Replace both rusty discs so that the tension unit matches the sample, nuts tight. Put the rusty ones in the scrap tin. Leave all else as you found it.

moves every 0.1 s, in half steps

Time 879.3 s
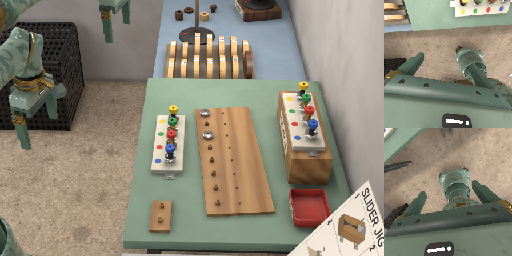C537 R412698505500600501468501405110e395632435 L448685603501600500469501405110e399661646

hold
hold
B503498500
B506496500
R501500498 L501500498 B509494500
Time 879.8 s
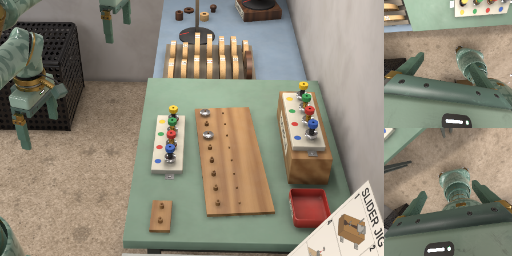C537 R413698504500600501468501405110e396632434 L449685602501600500469500405110e400661645

B512493499
B514491499
B517489500
B519487500
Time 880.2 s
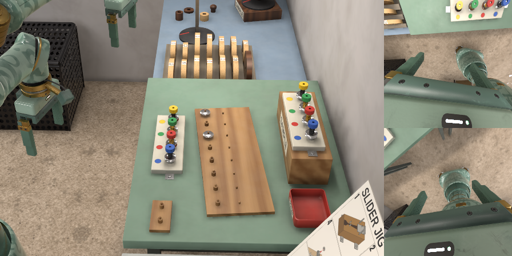C537 R417698499500600501468501405110e400632429 L453686597501600500469500405110e405661640

B522486500
B524485499
B526484499
B527483499
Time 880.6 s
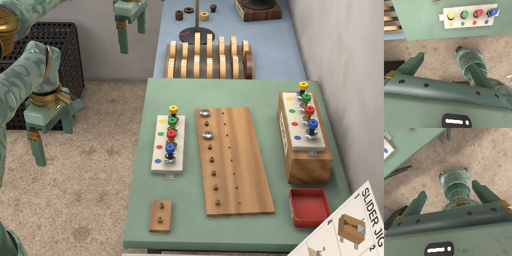C537 R425698490500600501468501405110e407632420 L461686588501600500469501405110e412661630

B527482499
L498498499 B528482499
B529481500
B531481500
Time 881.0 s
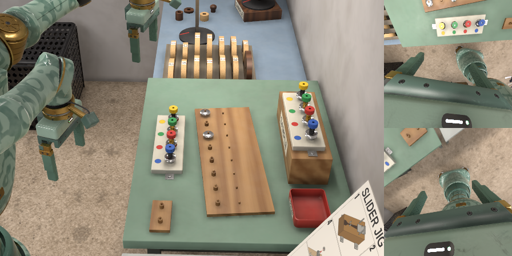C537 R433698478500600501468501405110e416632408 L470685576501600500469501405110e421661619

B531481499
B530481499
B529481499
B528482499
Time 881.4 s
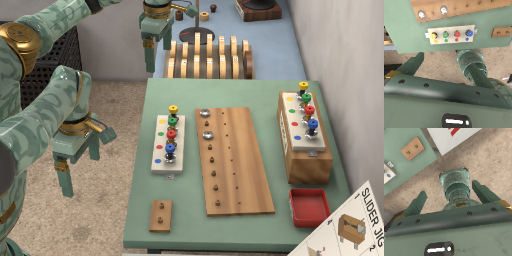C537 R443698466500600501467501405110e425632397 L479685564500600500468501405110e431661607

B527482499
B526483499
B525485500
B522486500
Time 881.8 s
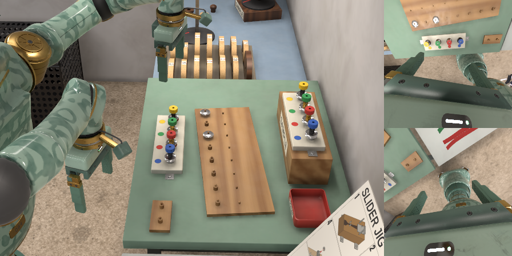C537 R451698456500600501467501406110e433632386 L488685553501600501468501405110e439661597

B520487500
B518488499
B516490499
B513492499
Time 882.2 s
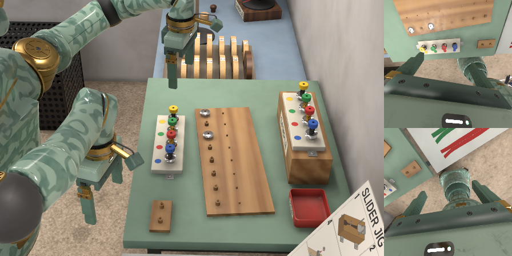C537 R457698448500600501467501406110e438632379 L494685546500600501468501405110e445661590

B510494500
B507496500
B504497500
hold
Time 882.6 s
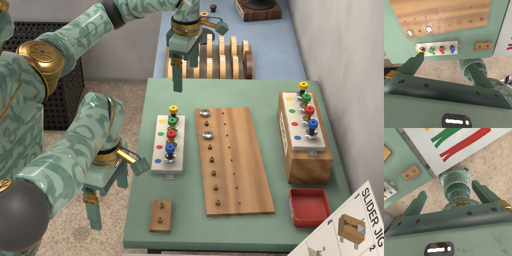C537 R459698445500600501467501406110e441632376 L496685543500600500468501405110e448661587

hold
hold
hold
hold
hold
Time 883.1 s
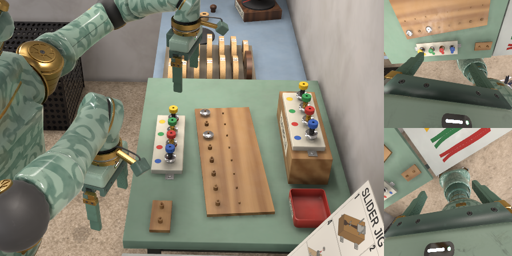C537 R459698445500600501467501406110e441632376 L496685543501600500468501405110e448661587

L498502499
Re500502500 L500508500e500508500
R498498499e500504500 L500514500e502514501
R500496500e501506498 L500520500e502520501
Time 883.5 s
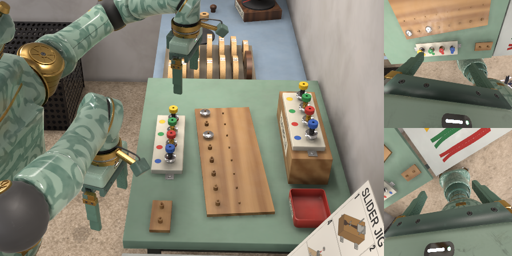C537 R459698445500600501467501406110e441633376 L496687543500600500468501405110e448663587

Re501508498 L500524500e500522500
Re501510498 L500530500e499526502
Re501512498 L500534500e499528502
Re501514498 L500538500e496528503
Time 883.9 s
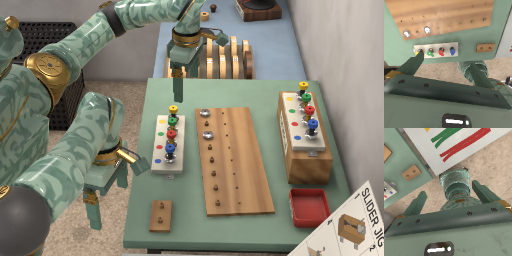C537 R459698446500600501467501406110e441635375 L496694543501600501468501405110e448668587

R498498499e501516498 L497540501e494526504
Re501514498 L497542501499500502500e490520502
Re500512500 L497542501e485508504
Re500514500 L499542502e483498503
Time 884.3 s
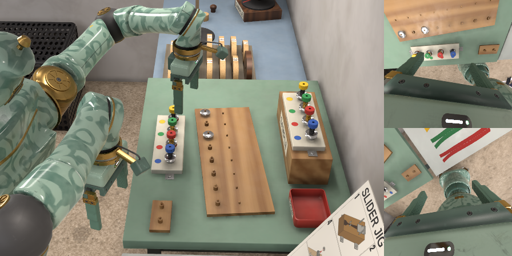C537 R459698445500600501467501406110e441638375 L496703543500600500468500405110e446672588

Re500516500 L500542500e480494499
R500500500e500518500 L500538500e479490496
Re500520500 L498534499e477484493
Re500520500 L497528501e475480488
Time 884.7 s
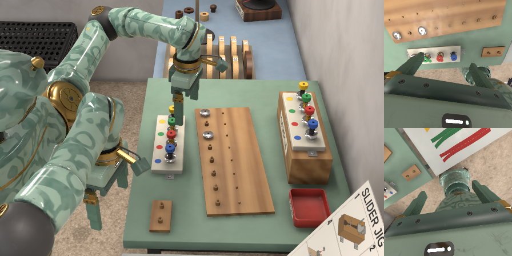C537 R459698445500600501467501406110e441642375 L496711543500600501468500405110e442670587

Re500516500 L497526501e476476486
R500500500e500512500 L497520501e478472485
Re500508500 L497514501501500498500e481468484
R498502499 L497510501e484466483
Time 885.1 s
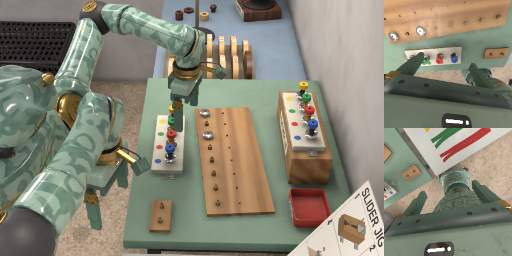C537 R459698445500600501467501406110e441645375 L496716543500600501468501405110e437665584

Le486466484
L497500501498500499500
hold
L500500500
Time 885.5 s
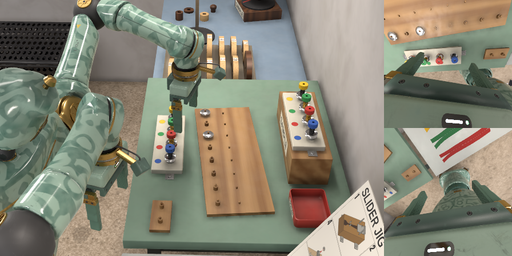C537 R459698445500600501467501406110e441645375 L496717543501600500468500405110e435660582

hold
L500500500500502500460
L497500505500520500460
L496500512500544500460
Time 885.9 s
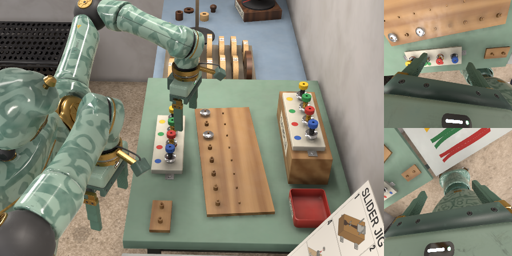C537 R459698445500600501467501406110e441645375 L496717543500600500463500407080e435661582

L494502521500572500462
L491506531500594500500
L487506545500604500500
L486508555503606499500e475550519
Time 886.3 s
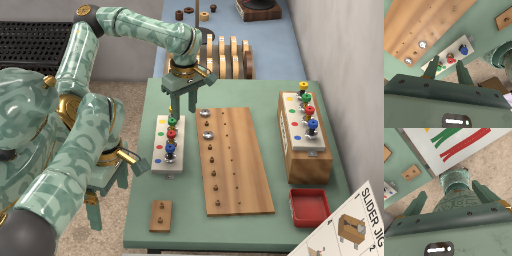C537 R459698445500600501467501406110e441645375 L494718550500600500416500446042e432670586

L484510564503608499500e469552518
L483512565502606501500e469546513
L483514565502606501500e471542510
L483516565502606501500e471542508
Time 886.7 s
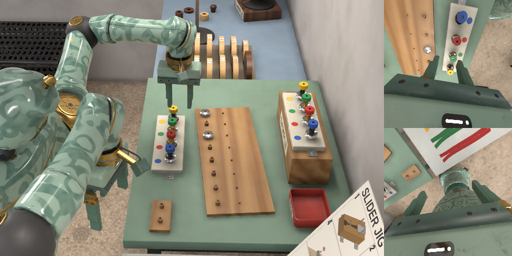C537 R459698445500600501467501406110e441645375 L491720563500600500402500520042e426680589

L481518564502606501500e472544506
L481522564502606501500e475548505
L484526559502606501500e478552505
L487532554500606500500e481542502
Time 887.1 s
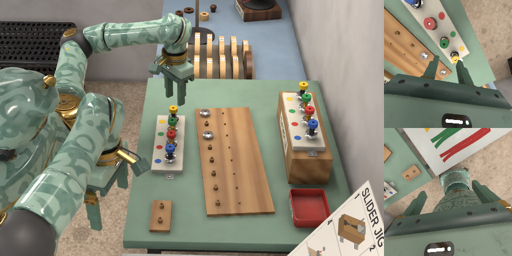C537 R459698445500600501467501406110e441645375 L488725576500600500444500583042e420690590

L489534539500606500500e482536500
L491532527502604501500e489528499
L496524513502588501500
L497514505500568500500
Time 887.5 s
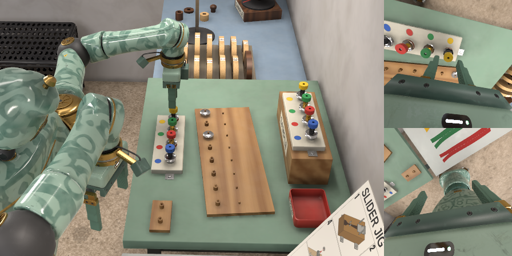C537 R459698445500600501467501406110e441645375 L486732582500600500512500599042e418697590

L499506502500540500500
hold
hold
hold
hold
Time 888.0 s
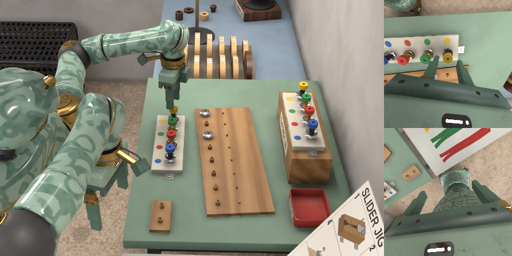C537 R459698445500600501467501406110e441645375 L486733583500600500529500596042e418698590

hold
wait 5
L500510500498534499500
L500522500498566499500e501536498
L500526500498582499500e506546496
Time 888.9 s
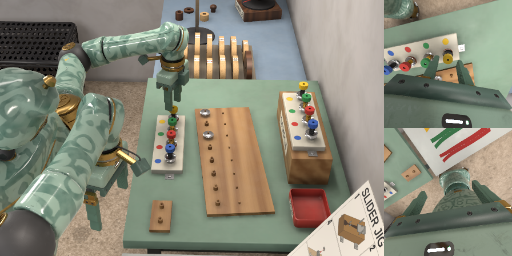C537 R459698445500600501467501406110e441645375 L486735583500600500550500587042e418702590

L500522500500576500500e502540496
L498514499500548500500e499526497
L498506499500518500468
hold
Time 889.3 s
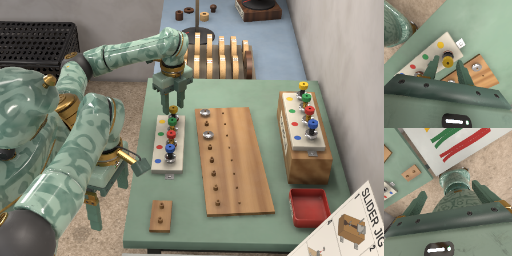C537 R459698445500600501467501406110e441645375 L486739582500600499578500563031e419707589

L500500500500500500500
hold
hold
hold
L500500500500454500500
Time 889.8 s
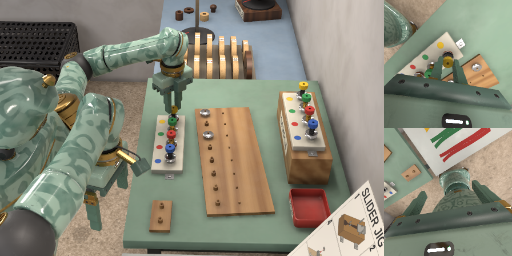C537 R459698445500600501467501406110e441645375 L486739582500600500576500565024e419707589

L500500500500408500500e492476503
L500500500500386500500
L500502500500386500500
L500502500500388500500e490466502
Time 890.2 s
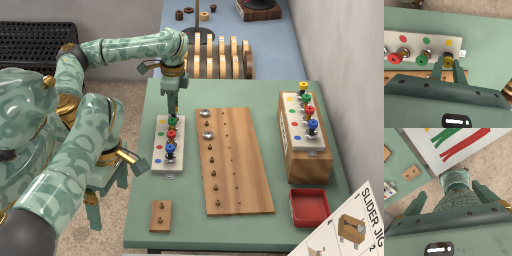C537 R459698445500600501467501406110e441645375 L486739582501600500506500600024e417701590

L500502500500386500500
L500502500500386500500e496470500
L500502500500386500500
L500502500500386500500e496468498
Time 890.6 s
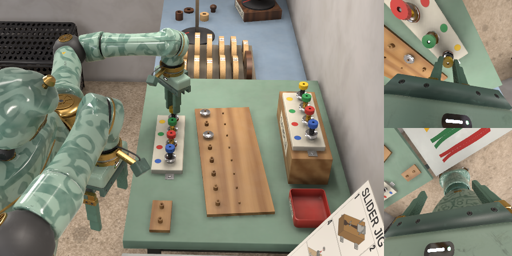C537 R459698445500600501467501406110e441645375 L486738582501600500431501572024e416694590

L500502500500388500500
L500502500500386500500e495466497
L500502500500388500500
L499504502500386500500e497468496
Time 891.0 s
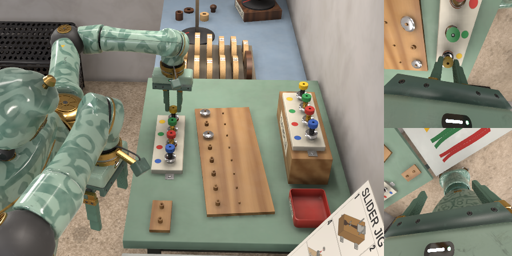C537 R459698445500600501467501406110e441645375 L486738582501600500400501499024e415686589

L499504502500386500500
L497504501500386500500e498466495
L497504501500386500500
L497504501500388500500e502464492
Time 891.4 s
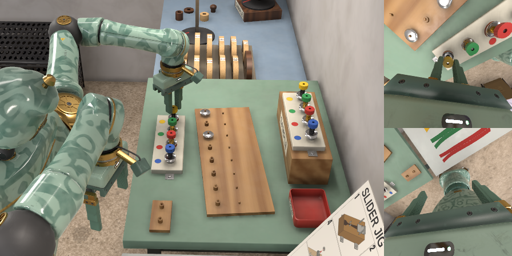C537 R459698445500600501467501406110e441645375 L487738582501600500433501426024e415678588

L497504501499386502500
L497504501499386502500e505462489
L496504500499386502500
L496504498499388502500e506460487
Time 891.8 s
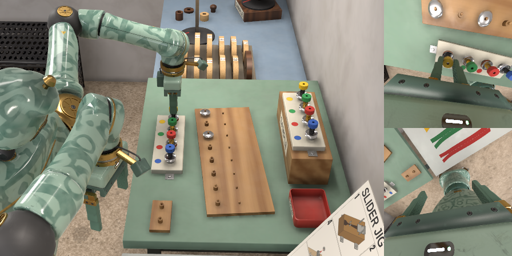C537 R459698445500600501467501406110e441645375 L487738583501600500508500400024e416670586

L496504498499386502500
L496506498499386502500e511458483
L496506498499386502500
L496506498497386501500
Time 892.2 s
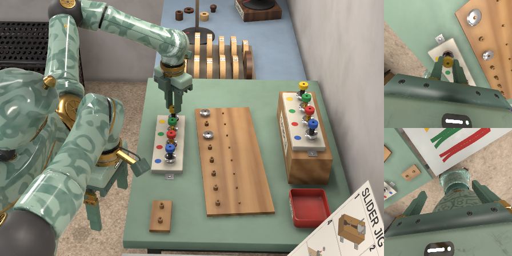C537 R459698445500600501467501406110e441645375 L487738583501600500579500439024e418661582

L496506498497386501500e517456479
L496506498499386502500
L496506498499388502500
L496506498499388502500e520468478
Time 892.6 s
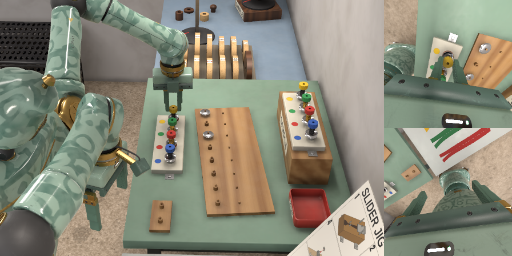C537 R459698445500600501467501406110e441645375 L487738583501600500599499516024e423650577

L496506498499392502500e514478485
L496506498497422501500
L497506496497458501500
L497506496499482502500
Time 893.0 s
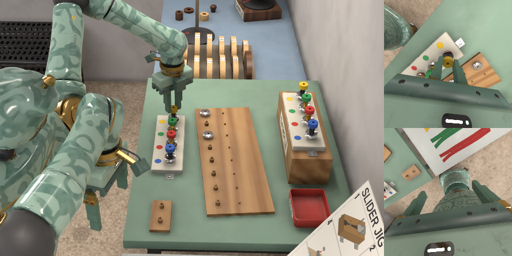C537 R459698445500600501467501406110e441645375 L487738583501600500580499560024e425646574

hold
hold
L500500500500500500500
hold
hold
hold
L500500500500500500500
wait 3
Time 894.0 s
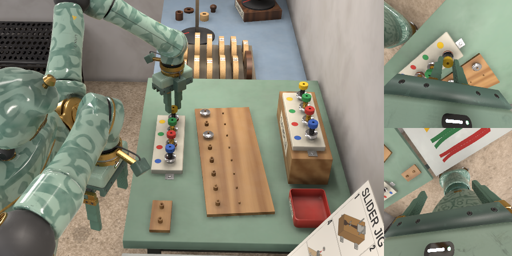C537 R459698445500600501467501406110e441645375 L487738583501600500579499561024e426646573

L500500500500508500510
L498502499497548501509
L499506497497590501500
L498504499500612500500e471552535
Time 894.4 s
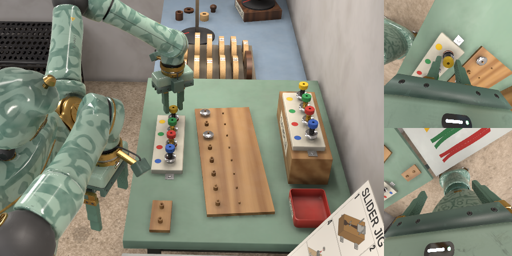C537 R459698445500600501467501406110e441645375 L487738582500600499594500533033e423650576

L498500499501616498500
L498498499501614498500
L498500499500612500500e484548523
L500500500500614500500
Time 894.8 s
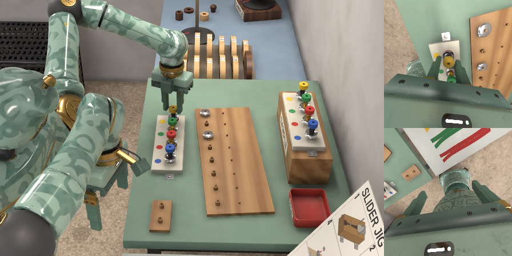C537 R459698445500600501467501406110e441645375 L486739582501600499588499452033e418660582

L500498500500614500500e488548521
L500498500500616500500
L500498500502614501500e492544516
L500500500502614501500
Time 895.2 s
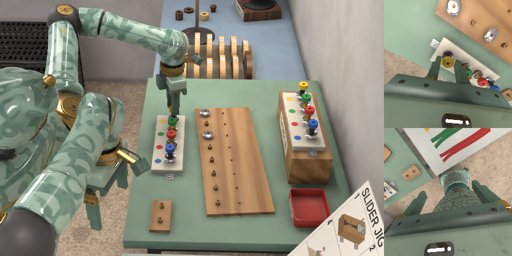C537 R459698445500600501467501406110e441645375 L486738582500600500524499403033e416670586

L500500500500614500500e494542513
L498500499500614500500
L498498499500614500500e497542510
L498498499500614500500
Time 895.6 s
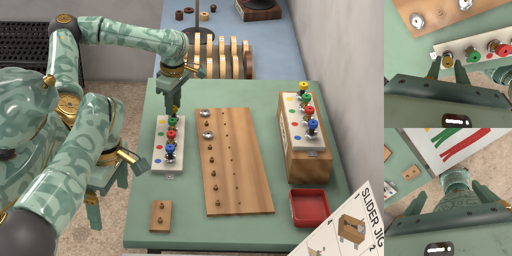C537 R459698445500600501467501406110e441645375 L486739582500600500444500417033e415678588

L500498500500614500500e501538507
L499500502500614500500
L500498500500614500500e502538505
L500498500500614500500
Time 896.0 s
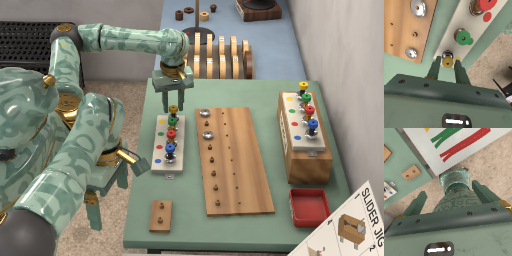C537 R459698445500600501467501406110e441645375 L486739582500600500401500485033e415686589

L500498500500614500500e503538504
L497498501500614500500
L497500501500614500500e504534502
L498500499500614500500
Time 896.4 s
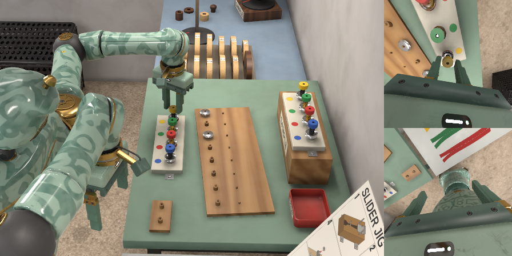C537 R459698445500600501467501406110e441645375 L486739583500600500422500562033e416693590

L500498500500614500500e506538501
L500498500500612500500
L500498500500614500500e507538499
L500498500500616500500
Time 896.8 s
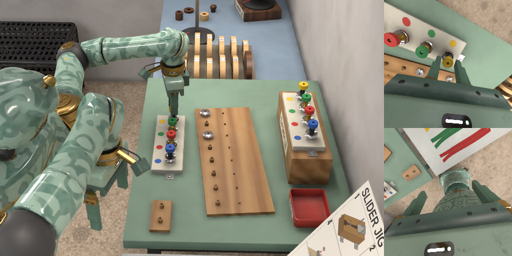C537 R459698445500600501467501406110e441645375 L486739582500600500493500600033e417701590

L500498500500616500500
L497498501500614500500e508532497
L497500501500608500500
L500500500500576500500
